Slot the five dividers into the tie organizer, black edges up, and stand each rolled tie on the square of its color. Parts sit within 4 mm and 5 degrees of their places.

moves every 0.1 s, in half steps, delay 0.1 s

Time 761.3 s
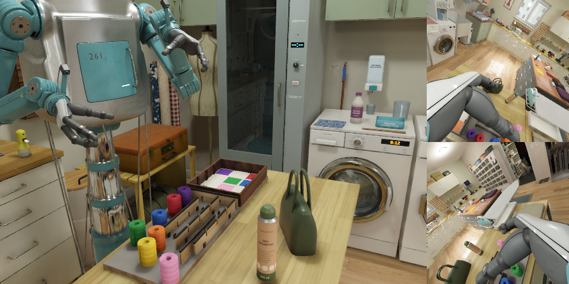C518 R430558456594533499491524404096t515488623i521606624m504606625e323558508 L480521505489545411407465494096t515512623i521394624m504394625e474552585

hold
R500506500e510510518 L500506500e516496507
R500518500e527530548 L500518500e526504510
R500534500e539548563 L503534500e518526506
R500548500e541554565 L503548500e505544503
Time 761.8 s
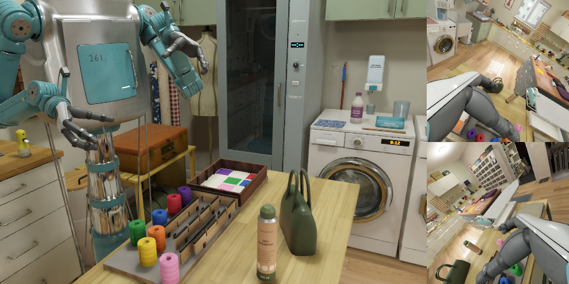C518 R430560456594533499491525404096t515488623i521606624m504606625e326560513 L480524505489545411407465494096t515512623i521394624m504394625e476552586

R500556500e540552561 L500556500e499552506
R500550500e535548546 L499550498e500548500
R500544500e531544534 L500544500e502544496
R500542500e531542534 L500542500e503544495
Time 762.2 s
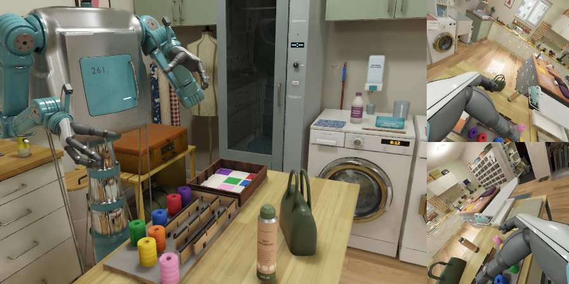C518 R430573456594533499491525404096t515488623i521606624m504606625e335574527 L480536505489544411407465494096t515512623i521394624m504394625e477565587

R500536500e534542532 L500536500e507542489
R500522500e536538528 L498522501e509530482
R500506500e528518521
hold
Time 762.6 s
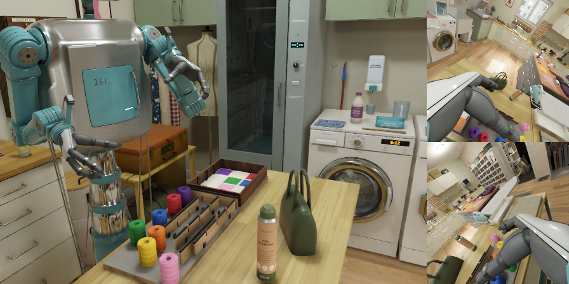C518 R430578456594533499491525404096t515488623i521606624m504606625e340580532 L480541505489545411407465494096t515512623i521394624m504394625e478571585

L500498500
hold
hold
hold
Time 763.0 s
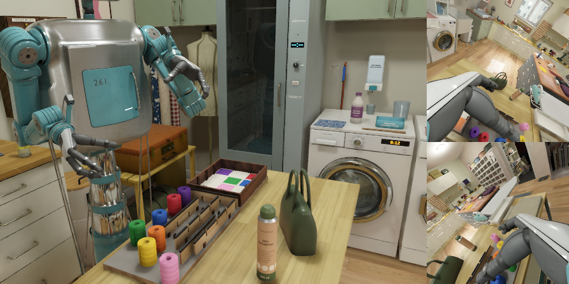C518 R430577456594533499491524403096t515488623i521606624m504606625e342581533 L480541505489545411407465494096t515512623i521394624m504394625e478571584

Re480500482
Re467500470
hold
Re488500489
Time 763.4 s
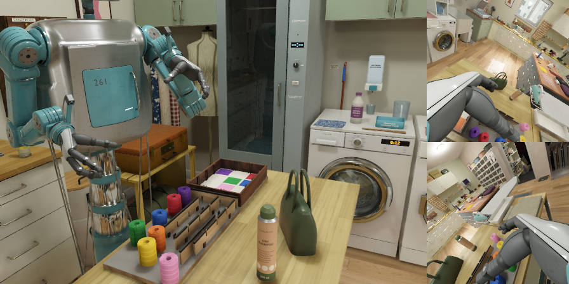C518 R430578456594533499491524403096t515488623i521606624m504606625e339581530 L480541505489545411407465494096t515512623i521394624m504394625e478571584

hold
hold
hold
B500502503
B502510515
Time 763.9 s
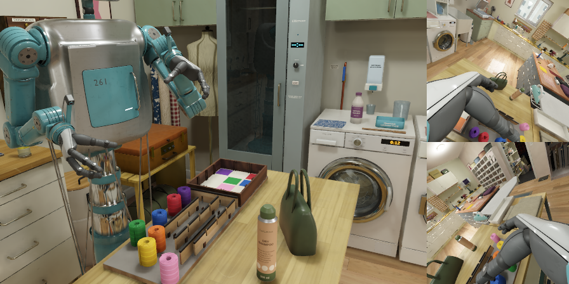C518 R430578456594533499491524403096t515488623i521606624m504606625e337580529 L480541505489545411407465494096t515512623i521394624m504394625e478571584

B505521533
B507531548
B507536555
B507535553
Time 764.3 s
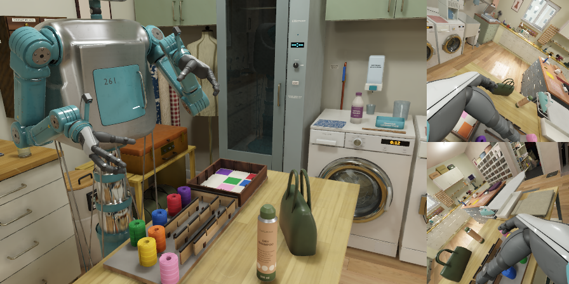C518 R446578466594533508499525403096t515488623i521606624m504606625e347580529 L492541519497545411407465485096t515512623i521394624m504394625e483571597

B506529544
B504518528
hold
hold
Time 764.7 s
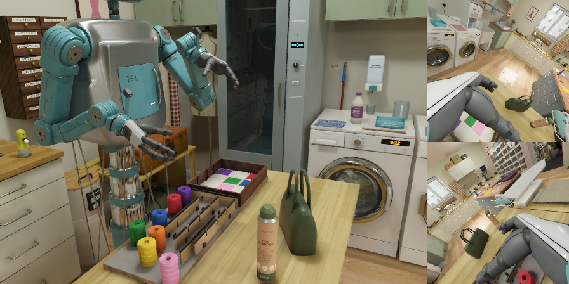C518 R469577483592533520512524404096t515488623i521606624m504606625e362581532 L507541542509544411410465473096t515512623i521394624m504394625e487571618

R499506489498498501500t500501500i500499500m500499500 L499498498 B500500500
R505510488496496502500t500506501i500494501m500493500e493502468 L507500505500498500500
R513514489491492504500t500511501i500489501m500488500e490502449 L517502516500496500500
R512516483486486507500t500515501i500486501m500488500e490502440 L518500513500494500500
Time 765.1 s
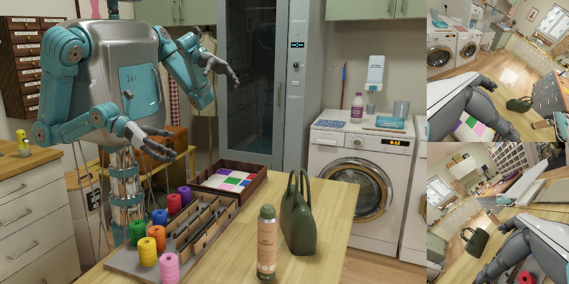C518 R470579482592534521514523404096t515490623i521603625m504605625e362581529 L508541542510544411410465473096t515512623i521394624m504394625e487571619

R511518477481482512500t500513500i500488500m500488500e491498428 L519500515500492500500
R513518476478478513500t500512500i500489500m500488500e490492418 L527500522500490500500
R515518477476474514500t500512500i500489500m500488500 L530500530500488500500
R514520475476474514500t500514500i500488500m500488500 L530502530500488500500
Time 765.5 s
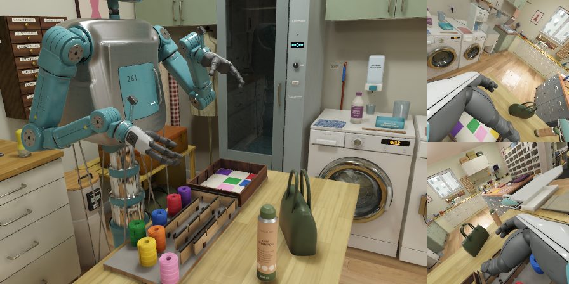C518 R472583478586544528525512404067t515506624i521587625m504589625e360580514 L513541546515544412412465468096t515512623i521394624m504394625e488570622

R513522473474474515500t500512500i500488500m500488500 L530500530500488500500
R514520475474474515500t500510500i500488500m500488500 L531500531500488500500
R515520477474474515500t500509500i500487500m500488500 L529500532500486500500
R515520477473476513500t500509500i500488500m500488500 L529500532500486500500
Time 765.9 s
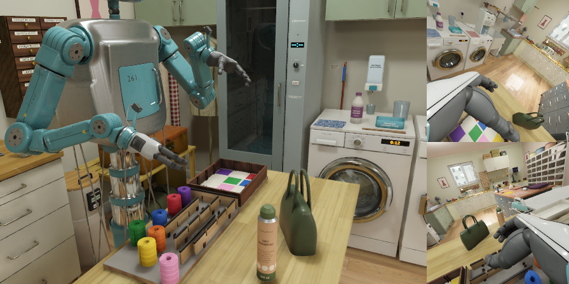C518 R475588472572560534545496411035t515521624i521571626m504572625e360574491 L520541554523544413416465459096t515512623i521394624m504394625e488571627

R515522477473474513500t500510500i500494500m500495500 L526500530500488500500e506496521
R515520477476474514500t500504500i500496500m500494500 L523500529500490500500
R514520475474474515500t500504500m500497500 L520500526500492500500
R515520477474474515500t500502499i500496499m500498499 L514500520500494500500
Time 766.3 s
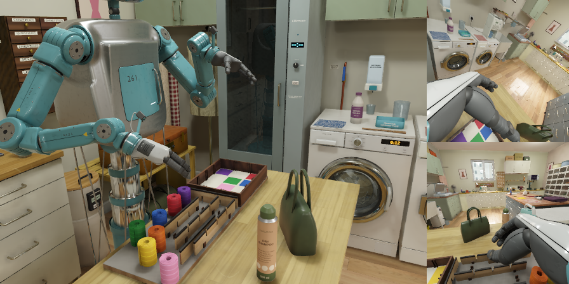C518 R478593468561572534560487421018t515530625i521563626m504564626e362569480 L525541560530544415419465453096t515512623i521394624m504394625e489570630

R515522477474474515500t501510497i500493497m500496498 L512500514502494499500
R515522477476474514500t500501500i500500499m500499500 L507500510
R516522479476476514500i500502501m500500501 L504500504500498500500
R516520479474476515500
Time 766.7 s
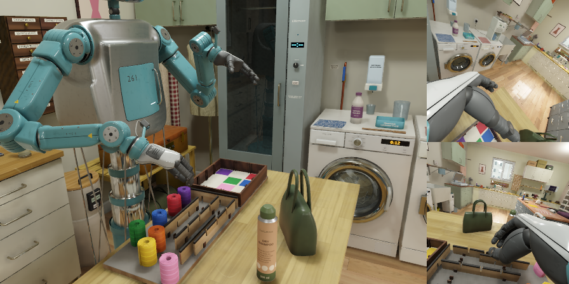C518 R481598463546584529576481437007t516536623i521557624m504560624e367561468 L528541563533545417421465449096t515512623i521394624m504394625e489570632

R516520479474474515500
R515520477474474515500
R515522477473474513500
R514522479475474512500
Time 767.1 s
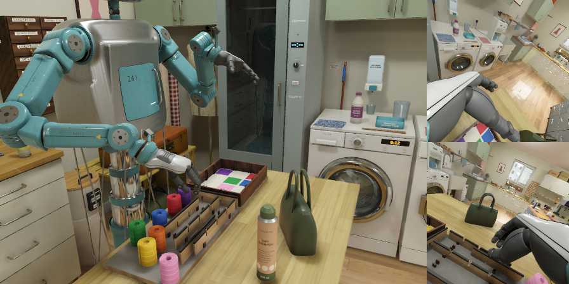C518 R483603458531593519588479457013t515533624i521561626m504561626e375555460 L528541563534545417421465449096t515512623i521394624m504394625e489570632

R515522481476474514500
R515520481476476514500
R513518482479480512500
R511518486484484508500
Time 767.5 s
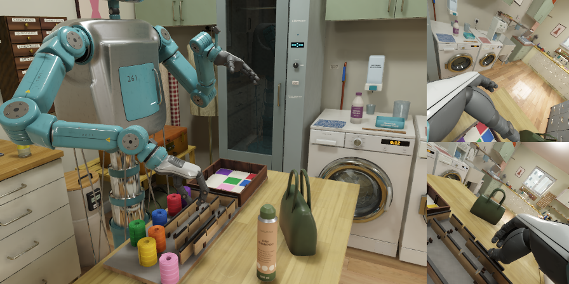C518 R486608453519598506596483478013t515533624i521561626m504561626e382553457 L528541563534545417421465449096t515512623i521394624m504394625e489570632

R509516487489490505500
R508512489493494504500
R505506493
R501504497
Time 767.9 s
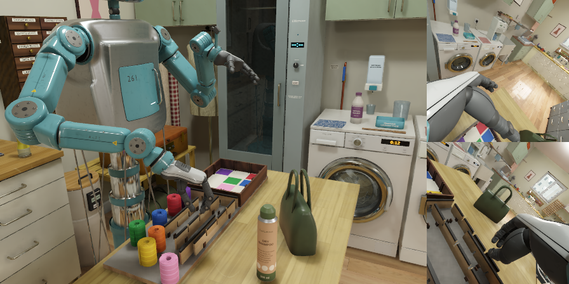C518 R488611449514599499598486488013t515533624i521561626m504561626e387553457 L528541563534545417421465449096t515512623i521394624m504394625e489570632

hold
hold
R499502507500502500500
R497506513501506502500
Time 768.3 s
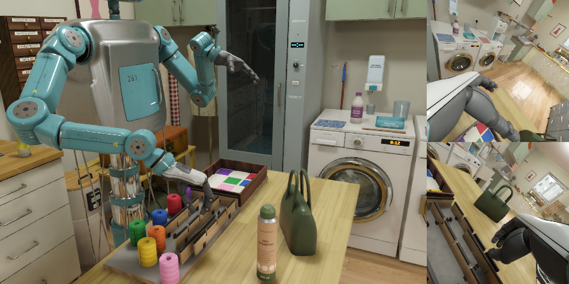C518 R488612449514599498598486488013t515533624i521561626m504561626e387553457 L528541563534545417421465449096t515512623i521394624m504394625e489570632

R495512522502514504500
R495514530502522504500
R494518537502528504500
R491520540500532504500
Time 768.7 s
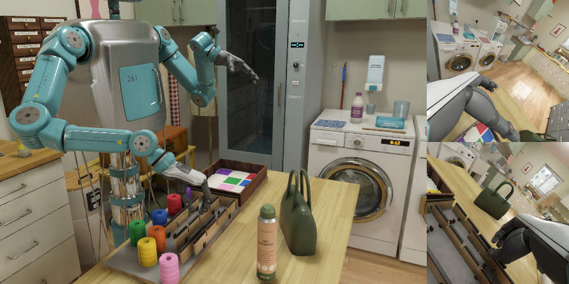C518 R487614454512599498596488476013t515533624i521561626m504561626e387557460 L528541563534545417421465449096t515512623i521394624m504394625e489570632

R492518538500532504500
R494514532501526502500
R495512525501516502500
R496508515501510502500
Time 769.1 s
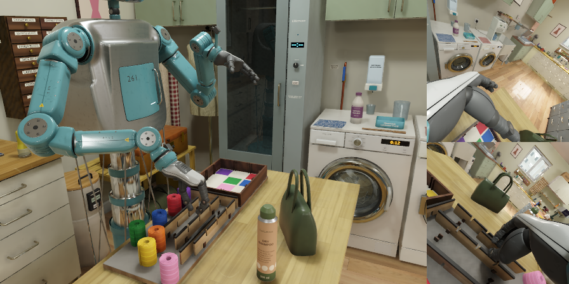C518 R485618462509600497590491457013t515533624i521561626m504561626e386565467 L528541563534545417421465449096t515512623i521394624m504394625e489570632

R499504507
hold
hold
hold
R502518504498500501500
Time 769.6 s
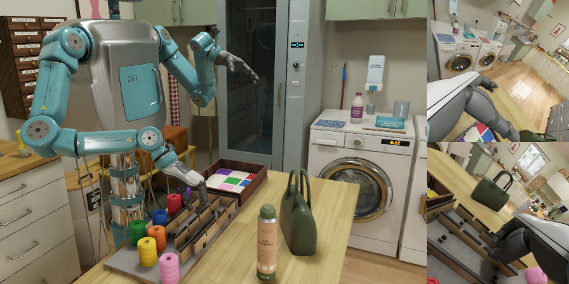C518 R485618463508600497588491454013t515533624i521561626m504561626e387567469 L528541563534545417421465449096t515512623i521394624m504394625e489570632

R504536504
R504536504
R501526502
R500518500
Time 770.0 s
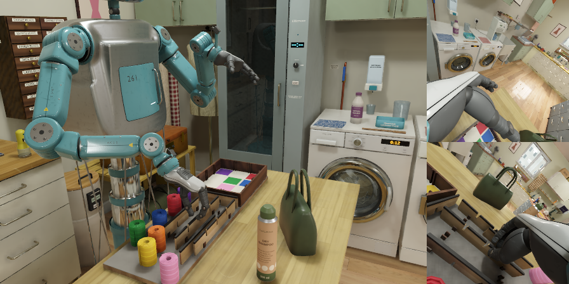C518 R486624464507600496588492454013t515533624i521561626m504561626e388569472 L528541563534545417421465449096t515512623i521394624m504394625e489570632

R500512500
hold
hold
hold
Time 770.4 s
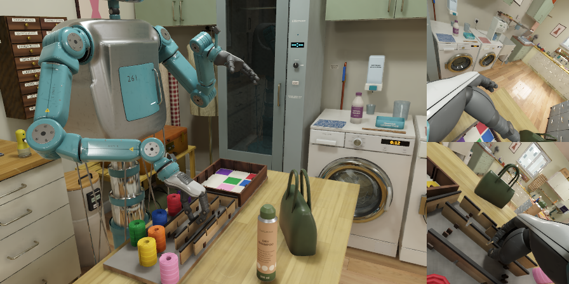C518 R486627464508600496588491454013t515533624i521561626m504561626e388570473 L528541563534545417421465449096t515512623i521394624m504394625e489570632

Rt500505500i500494500m500495500
hold
Rt500505500i500494500m500494500
Rt500505500i500493500m500494500
Rt500504500m500494500
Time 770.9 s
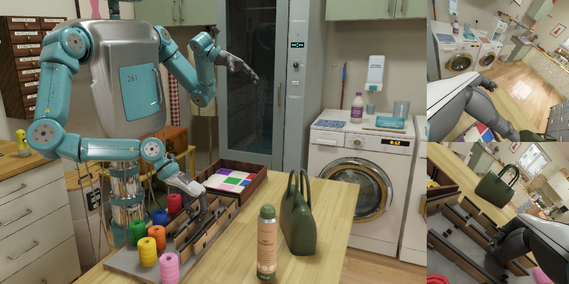C518 R486627464508600496588491454003t515537625i521555626m504555626e388570473 L528541563534545417421465449096t515512623i521394624m504394625e489570632

Rt500505498i500495498m500498499
Rt502519492i499488494m500495496
Rt504530485i498481490m501491494
Rt504533483i497478489m501489494
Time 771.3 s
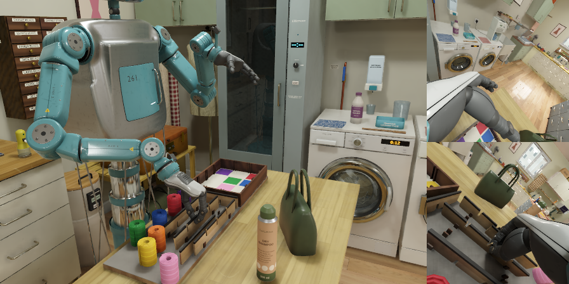C518 R486627464508600496588491454000t515539624i522553625m504554625e388570472 L528541563534545417421465449096t515512623i521394624m504394625e489570632

Ri497477488
Rm500488494
hold
hold
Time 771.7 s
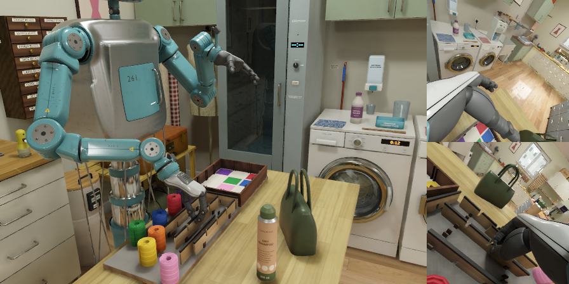C518 R486627464508600496588491454000t516540624i522553625m504553625e388570472 L528541563534545417421465449096t515512623i521394624m504394625e489570632

Rt506531484
hold
hold
Rt505531484
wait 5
R498490501
R498478501
R500458500
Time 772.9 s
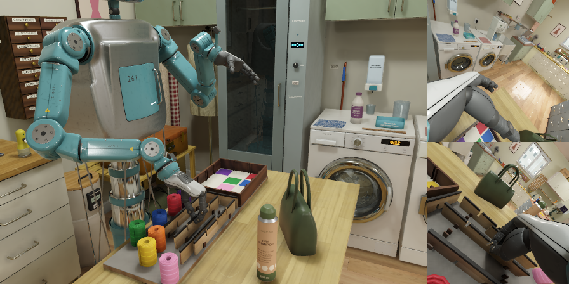C518 R486625464508600496588491454000t516540624i522552625m504553625e388569472 L528541563534545417421465449096t515512623i521394624m504394625e489570632

R502440504e500482478
R507430523e507486483
R513432549
R519448575 L500500500
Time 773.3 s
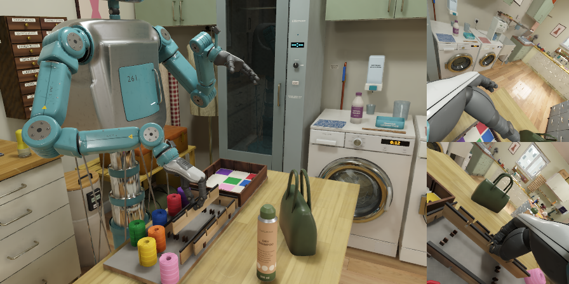C518 R486613467508600496588491454000t516540624i522552625m504553625e389567469 L528541563534545417421465449096t515512623i521394624m504394625e489570632

R524470593
R527484603
R527490605
R527496605501498502500e554524554
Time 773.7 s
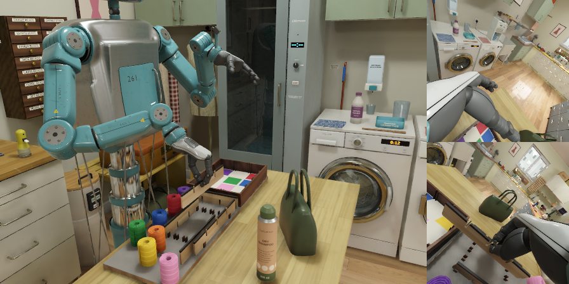C518 R491607484508600496588491454000t516540624i522552625m504553625e396572476 L528541563534545417421465449096t515512623i521394624m504394625e489570632

R527500605e554520556
R527502605e553520561
R527506605e549518567
R527510603e547512568
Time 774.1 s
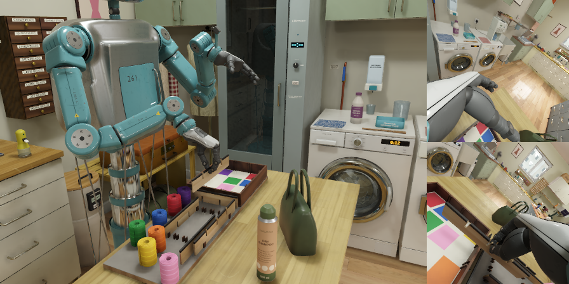C518 R497607507507600496589492454000t516540624i522552625m504553625e407577488 L528541563534545417421465449096t515512623i521394624m504394625e489570632

R525514599501500502500
R522516585
R518514567
R512512546
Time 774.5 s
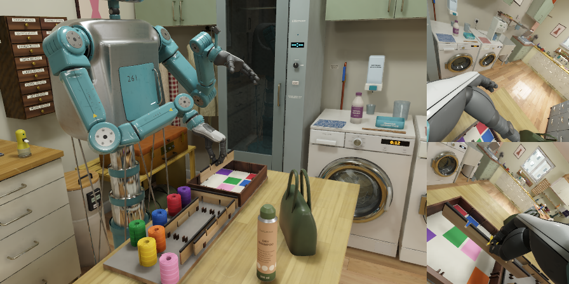C518 R502609528506600496589493454000t516540624i522552625m504553625e416579502 L528541563534545417421465449096t515512623i521394624m504394625e489570632

R505508529
R502504513
hold
hold
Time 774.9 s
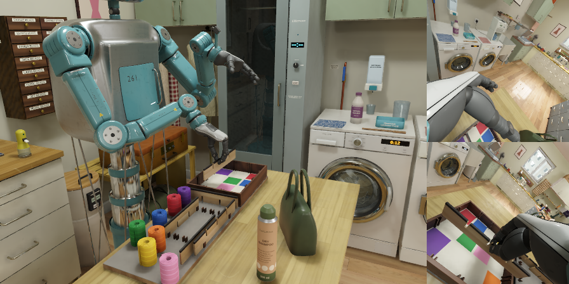C518 R504611535506600496589493454000t516540624i522552625m504553625e418579508 L528541563534545417421465449096t515512623i521394624m504394625e489570632

R500516500502498499500
R500528500504496500500
R498526501
R500516500
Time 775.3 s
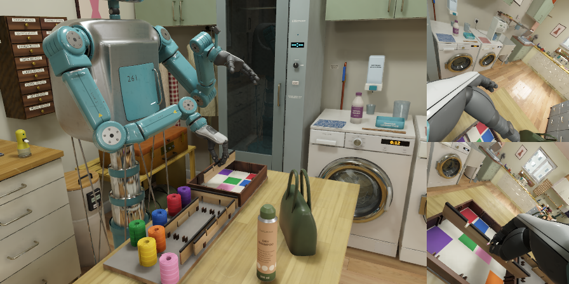C518 R504614535506600498589494455000t516540624i522552625m504553625e417579507 L528541563534545417421465449096t515512623i521394624m504394625e489570632

R500514500
R500518500
R498528501
R498536501
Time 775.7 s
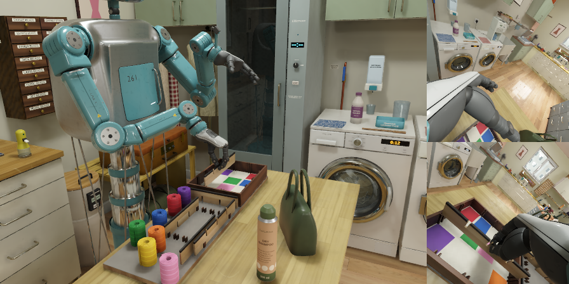C518 R504617535506600498589494456000t516540624i522552625m504553625e417580508 L528541563534545417421465449096t515512623i521394624m504394625e489570632

R498542501
R498540501
R496532502501500502500
hold
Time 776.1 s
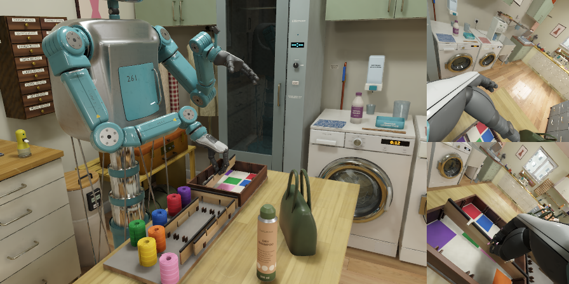C518 R504622535507600499589493456000t515540624i522552625m503553625e416580508 L528541563534544417421465449096t515512623i521394624m504394625e489570632

hold
R498512501t505524490i498483492m501491496e503498496
R498504501t502508497i499494498m500497499e504498496
R498502501t500499500i501500500m500501500
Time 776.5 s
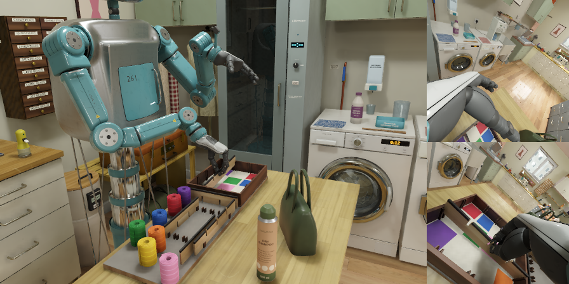C518 R504622535507600499589493456000t515540624i521552625m503553625e416580508 L528541563534545417421465449096t515512623i521394624m504394625e489570632

R498502501t500499500i501501500
R498494501t500499500i501502500m500502500
R499482503t500498499i500502499m500502499
R502466508502500504500t500494500i500506499m500506499
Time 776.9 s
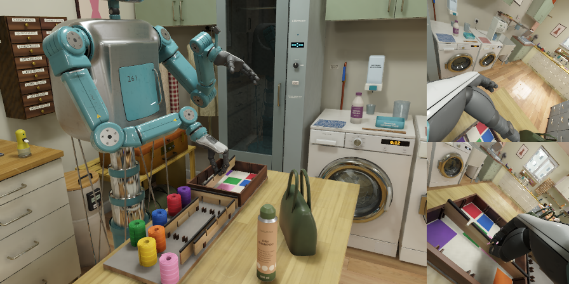C518 R504621535506600499589494456002t515538624i522555626m503555626e416580507 L528541563534545417421465449096t515512623i521394624m504394625e489570632

R502458517502500508500i499507499
R506470530504500513500t500497501m501504500
R509490540507502519500i500502500e545482522
R507502537506502517500e540480514
